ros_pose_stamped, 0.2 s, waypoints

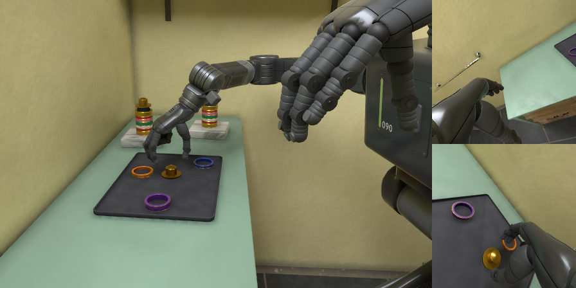R 565 -225 837, 1 0 -100, 97 23 1, 64, tips 15 7 124, 24 86 125, 6 86 125, -10 40 66, -22 39 60. L 396 302 1092, 0 0 -100, -100 0 0, 96, tips 15 12 123, 21 -106 124, 4 -106 125, -13 -107 122, -28 -104 102. Base. Camera 562 578 1179, -13 -92 -36, -99 13 2
right_pose: {position: {x: 0.5651, y: -0.2250, z: 0.8368}, orientation: {x: 0.620, y: 0.784, z: 0.004, w: 0.001}}
right_gripper: {position: 0.0637}
right_thumb: {thumb_x: 0.0154, thumb_y: 0.0074, thumb_z: 0.1242}
right_index: {index_x: 0.0240, index_y: 0.0858, index_z: 0.1249}
right_middle: {middle_x: 0.0062, middle_y: 0.0864, middle_z: 0.1251}
right_ring: {ring_x: -0.0096, ring_y: 0.0404, ring_z: 0.0658}
right_little: {little_x: -0.0215, little_y: 0.0391, little_z: 0.0596}
left_pose: {position: {x: 0.3961, y: 0.3016, z: 1.0919}, orientation: {x: 0.707, y: -0.707, z: 0.000, w: 0.001}}
left_gripper: {position: 0.0960}
left_thumb: {thumb_x: 0.0151, thumb_y: 0.0120, thumb_z: 0.1231}
left_index: {index_x: 0.0211, index_y: -0.1056, index_z: 0.1242}
left_middle: {middle_x: 0.0040, middle_y: -0.1062, middle_z: 0.1253}
left_ring: {ring_x: -0.0126, ring_y: -0.1069, ring_z: 0.1215}
left_little: {little_x: -0.0281, little_y: -0.1044, little_z: 0.1022}
base: {forward: 0.0000, left: 0.0000, turn_left: 0.000}

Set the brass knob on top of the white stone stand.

right_pose: {position: {x: 0.5647, y: -0.2258, z: 0.8237}, orientation: {x: 0.620, y: 0.784, z: -0.003, w: -0.001}}
right_gripper: {position: 0.0505}
right_thumb: {thumb_x: 0.0154, thumb_y: 0.0164, thumb_z: 0.1242}
right_index: {index_x: 0.0240, index_y: 0.0798, index_z: 0.1249}
right_middle: {middle_x: 0.0062, middle_y: 0.0784, middle_z: 0.1251}
right_ring: {ring_x: -0.0097, ring_y: 0.0413, ring_z: 0.0650}
right_little: {little_x: -0.0215, little_y: 0.0391, little_z: 0.0595}
left_pose: {position: {x: 0.3964, y: 0.3018, z: 1.0918}, orientation: {x: 0.707, y: -0.707, z: 0.000, w: 0.001}}
